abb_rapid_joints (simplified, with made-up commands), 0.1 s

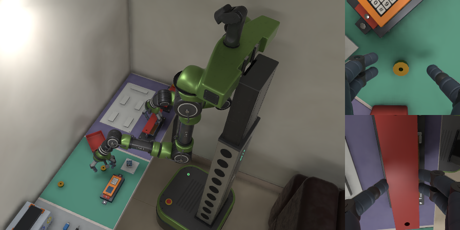R joints -44 -6 112 -21 -74 -146, 386 25 888, -2 -1 -100, -98 -18 3, 39, tips 0 -28 145, 12 28 146, -12 28 146. L joints 27 -7 109 -20 -67 -149, 419 432 862, 0 0 -100, 56 83 0, 72, tips 0 45 145, 12 -44 147, -12 -44 146. Torso joints 689. Base. Camera -318 1097 2445, 31 -57 -76, -84 -54 7
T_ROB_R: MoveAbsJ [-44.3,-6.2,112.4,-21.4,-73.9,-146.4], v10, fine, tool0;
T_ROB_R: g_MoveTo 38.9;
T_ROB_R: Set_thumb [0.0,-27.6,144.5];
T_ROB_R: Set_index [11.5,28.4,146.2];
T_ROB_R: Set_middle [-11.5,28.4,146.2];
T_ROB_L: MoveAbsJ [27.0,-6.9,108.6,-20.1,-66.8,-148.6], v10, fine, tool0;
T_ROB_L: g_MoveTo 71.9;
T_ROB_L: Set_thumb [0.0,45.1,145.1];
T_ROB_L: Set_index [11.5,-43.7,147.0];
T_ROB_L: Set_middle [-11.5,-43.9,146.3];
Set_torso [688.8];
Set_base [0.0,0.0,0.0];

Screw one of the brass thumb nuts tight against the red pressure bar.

T_ROB_R: MoveAbsJ [-44.9,-6.1,112.5,-21.5,-74.3,-145.9], v30, fine, tool0;
T_ROB_R: g_MoveTo 24.4;
T_ROB_R: Set_thumb [0.0,-7.0,137.7];
T_ROB_R: Set_index [11.5,10.4,141.3];
T_ROB_R: Set_middle [-11.5,10.4,141.3];
T_ROB_L: g_MoveTo 72.7;
T_ROB_L: Set_thumb [0.0,45.4,145.1];
T_ROB_L: Set_index [11.5,-44.0,147.0];
T_ROB_L: Set_middle [-11.5,-44.1,146.2];
Set_base [0.1,-0.2,0.0];
